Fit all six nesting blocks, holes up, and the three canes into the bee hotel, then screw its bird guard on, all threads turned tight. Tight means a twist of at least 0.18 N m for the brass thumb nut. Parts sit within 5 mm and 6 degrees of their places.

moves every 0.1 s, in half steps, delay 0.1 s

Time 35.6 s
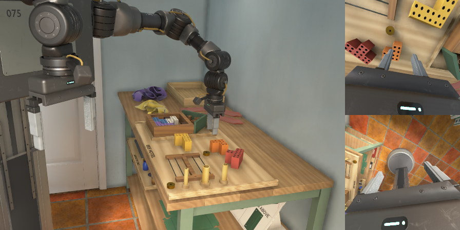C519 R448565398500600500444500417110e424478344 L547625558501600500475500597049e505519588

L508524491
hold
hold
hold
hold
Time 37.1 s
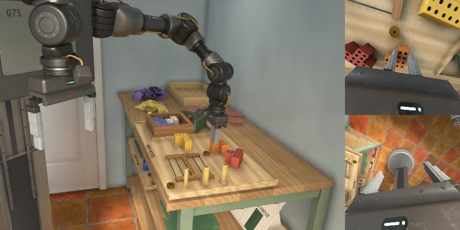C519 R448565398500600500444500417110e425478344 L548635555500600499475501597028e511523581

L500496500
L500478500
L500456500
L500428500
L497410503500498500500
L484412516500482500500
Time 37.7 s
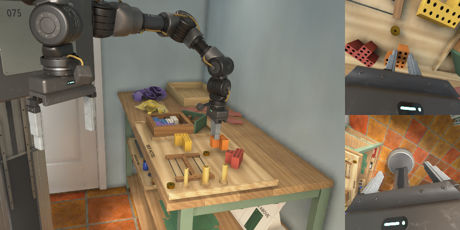C519 R448565398500600500444500417110e425478344 L548628555500600499475501597028e509520584

L470428533501464502500
L456458550501448502500
L448480559498436501500
L443494563498430501500e433498545
L443498563500430500500e431502545
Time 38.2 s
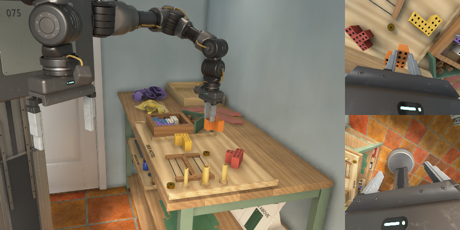C519 R448565398500600500444500417110e425478344 L541613564500600500446500584028e496516595

L445498562500430500500
L443500563501430502500
L443500566501430502500
L442500564501430502500
L442500564500430500500e423502530
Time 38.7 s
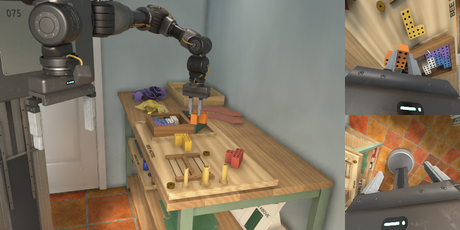C519 R448565398500600500444500417110e424478344 L527613579500600500408500539028e480515605

L445504562500432500500e425506526
L448512559500436500500
L454518551500442500500
L468526537500460500500
L483532520500478500500
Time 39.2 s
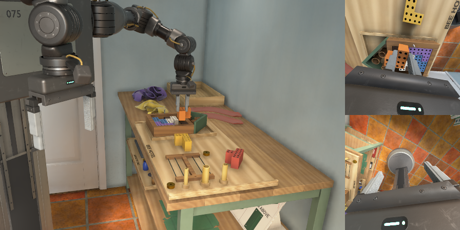C519 R447565398500600500444500417110e424478344 L514615594500600499401500484028e463516611

L495522507
L498510501
hold
hold
hold
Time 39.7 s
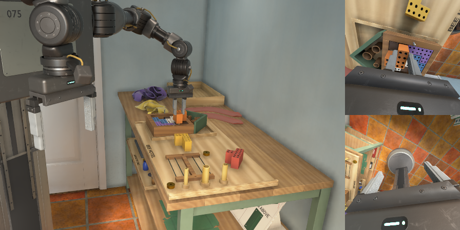C519 R448565398500600500444500417110e424478344 L511620597500600499403500474028e462517611

hold
hold
L500500500503500500500
L501502502
L500506500
L498508501502500499500
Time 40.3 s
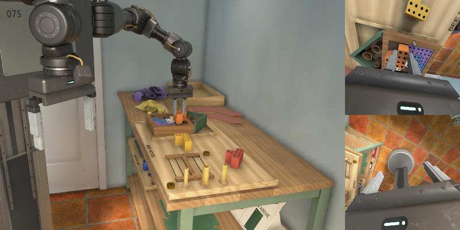C519 R448565398500600500444500417110e424478344 L511620597500600500403500474028e462517611

L500508500
L500508500
L500510500
L500510500e502512499
L500510500e502512499
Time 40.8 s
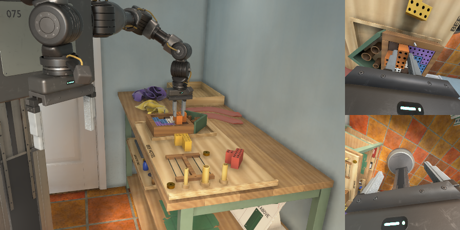C519 R448565398500600500444500417110e424478344 L511622597500600501403501474028e463518611

L500510500e502508499
L499512498e504502499
L499510498
L499510498
L502508499
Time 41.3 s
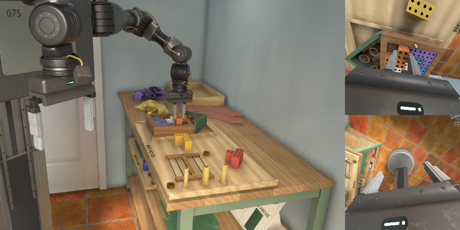C519 R448566398500600500444500417110e424478344 L511625597500600501403501474028e464519610

L502512499
L500512500
L499510498
L499510498
L500510500
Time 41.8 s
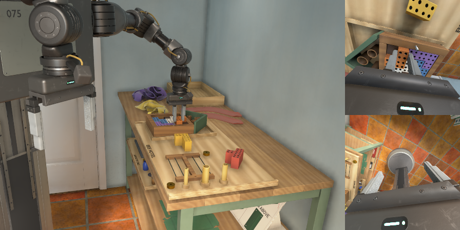C519 R448565398500600500444500417110e424478344 L511628597500600501403501474028e465520610

L500510500
L500510500
L500510500
L500506500
hold
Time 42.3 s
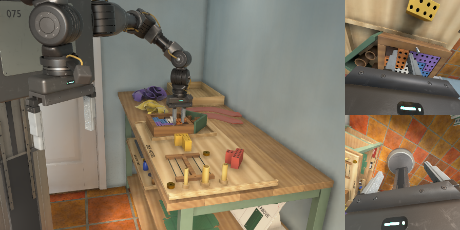C519 R448565398500600500444500417110e424478344 L511631597501600501403501474028e467521609

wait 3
L500500500500500500510
L500500500500500500508
hold
hold
L499490498
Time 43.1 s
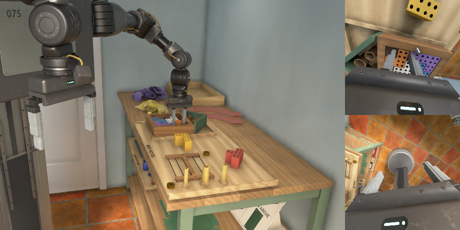C519 R448565398500600500444500417110e424478344 L511631597500600501403501474036e467521609

L499472498497500500500
L499452493
L503438482498502501500e484486506
L509448458498504501500e500492500
L518476428500506500500e529504491
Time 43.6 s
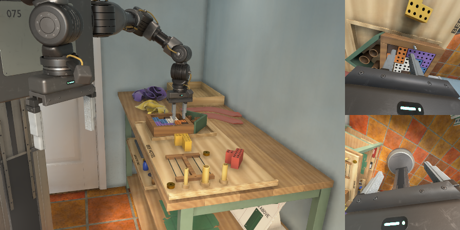C519 R448565398500600500444500417110e424478344 L511623595500600500403500474036e464518611

L523504405500508500513
L526520397500510500500
L524524401498508501500
L521528412500508500500
L513530432500506500500e582490460
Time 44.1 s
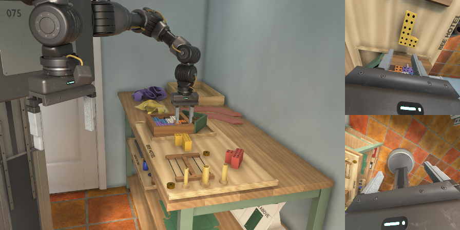C519 R448565398500600500444500417110e425478344 L517623572500600500402500481049e481519604

L508532454500504500500e566492463
L504528473498502501500e542496475
Le519500489
L499504498
hold
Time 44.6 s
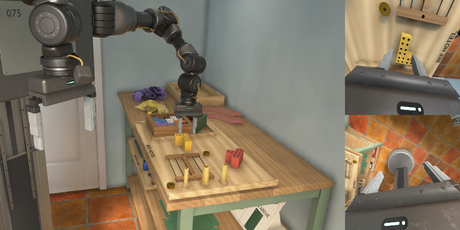C519 R448565398500600500444500417110e425478344 L519629564500600500401500484049e491517599

hold
hold
hold
L502510499502500499500
L502522499
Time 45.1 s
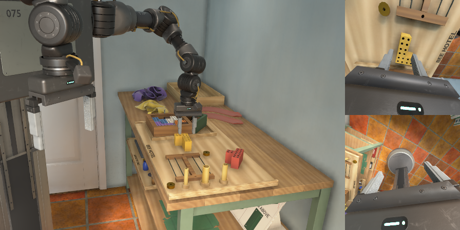C519 R448565398500600500444500417110e424478344 L519629564500600499401500484049e491517599

L500530500
L500528500
L500518500
hold
hold
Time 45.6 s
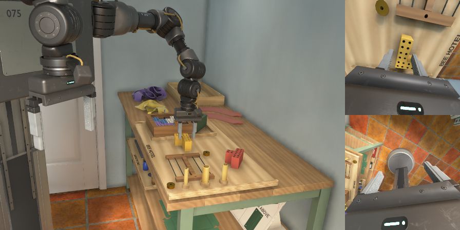C519 R448565398500600500444500417110e424478344 L519635563500600500401500484049e495518596

L500498500500500500460
L500500500500500500460
L500500500500500500460
L499500498500500500462
hold
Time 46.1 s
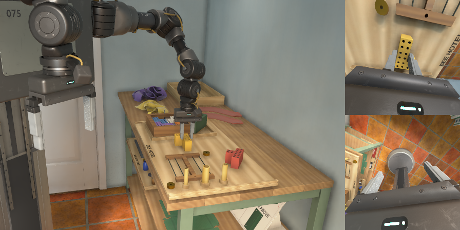C519 R448565398500600500444500417110e424478344 L519635564500600500401500484029e495518596

hold
L500496500
L500478500
L500456500
L499428498
L498408501
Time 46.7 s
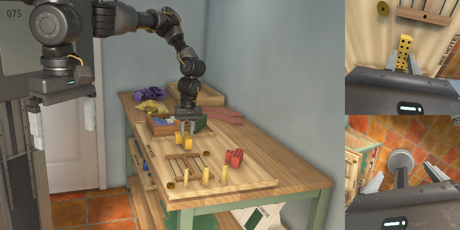C519 R448565398500600500444500417110e424478344 L519631563500600500401500484028e492518598

L496402517
L495410538500498500500
L491440570500496500500
L489470596500496500500
L487492612501494502500
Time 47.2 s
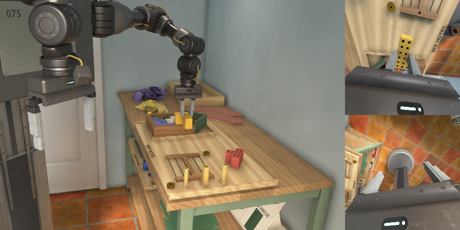C519 R448565398500600500444500417110e424478344 L518610573501600500402501482028e473514608

L488498617500494500500
L488500617502494499500
L487500615502494499500e453494513
L487500612502494499500e467496507
L487506612500494500500e477496506
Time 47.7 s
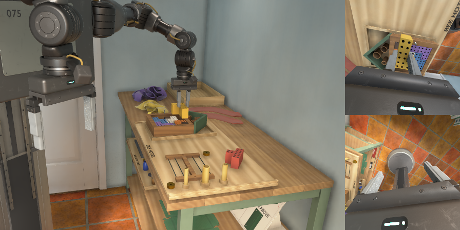C519 R448565398500600500444500417110e424478344 L515610598501600500402501478028e463512611

L490520600500494500500e493504504
L491536583503494500500
L496542548
L497540518
L500524500
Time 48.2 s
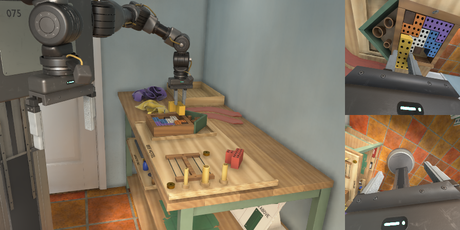C519 R448565398500600500444500417110e424478344 L513616620501600500404501474028e461513611

hold
L499500498
hold
hold
hold
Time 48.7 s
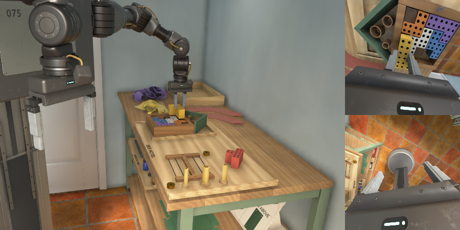C519 R448565398500600500444500417110e424478344 L512619621501600501404501474028e462515611

hold
L500502500
L500504500
L500506500
L500506500
L500508500
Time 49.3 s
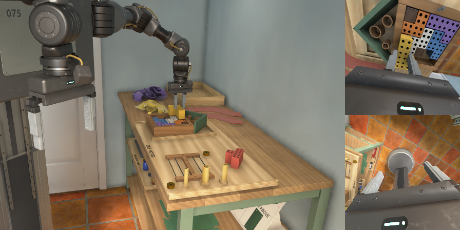C519 R448565398500600500444500417110e424478344 L513620621501600500404501474028e463515611

L500510500
L500510500
L500510500
L499510498
L499512498
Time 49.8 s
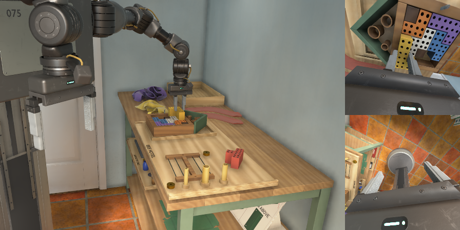C519 R448565398500600500444500417110e424478344 L513623621501600500404501474028e464516610

L502512499
L500512500
L500510500
L498512501
L500512500
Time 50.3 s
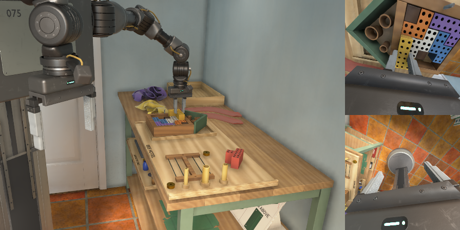C519 R448565398500600500444500417110e424478344 L513626621501600500404501474028e465517610

L500512500
L502510499
L500510500
L499510498
L500510500
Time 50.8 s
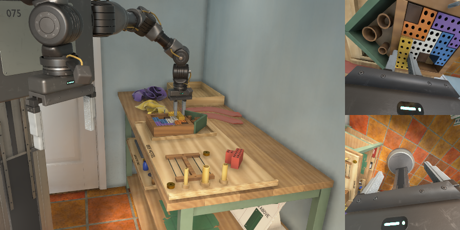C519 R448565398500600500444500417110e424478344 L513629621501600500404501474028e467518610

L500506500
L500502500
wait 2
L500500500500500500510
L500500500500500500508
hold
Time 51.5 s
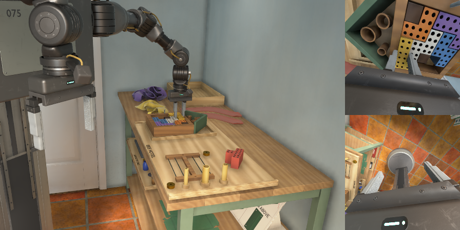C519 R448565398500600500444500417110e424478344 L513630621501600500404501474028e468519609

hold
L499488498
L500468497
L510458478500504500500
L528464446500512500500e507490499
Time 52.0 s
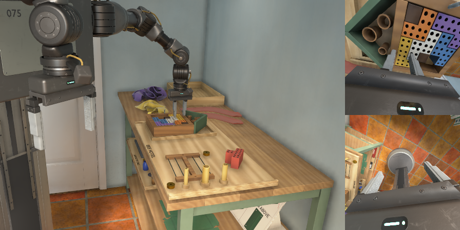C519 R448565398500600500444500417110e424478344 L513628620501600500404501474036e467518610

L546478417500518500500e529498491
L556490401500522500500e547502484
L559498399498522501540e560506478
L557500397498522501540
L557500397500522500539
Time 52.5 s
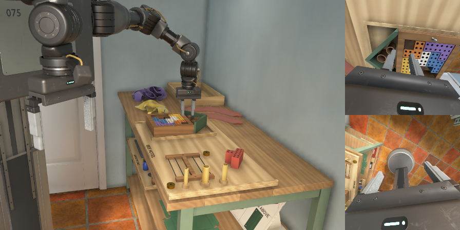C519 R448565398500600500444500417110e425478344 L523623602501600500401501488040e474517607

L556500396500522500500
L556502396500522500500
L557502397500522500500
L557502397500522500500
L557502397500522500500
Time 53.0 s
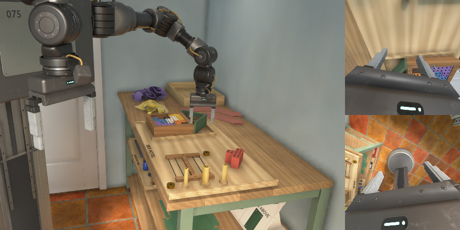C519 R448565398500600500444500417110e424478344 L538623577501600500400501506079e493517598

L557500397500522500500e581498432
L556500399500520500500
L557500397500520500500
L556504399500522500500
L554506400500522500500
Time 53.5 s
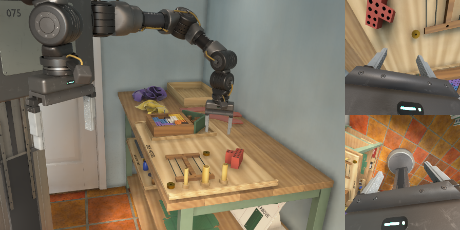C519 R448565398500600500444500417110e425478344 L552624552500600500403500524079e512518580

L551510405499520498500e557504413
L542518423499516498500
L529526447500512500500
L514526473
L505516491
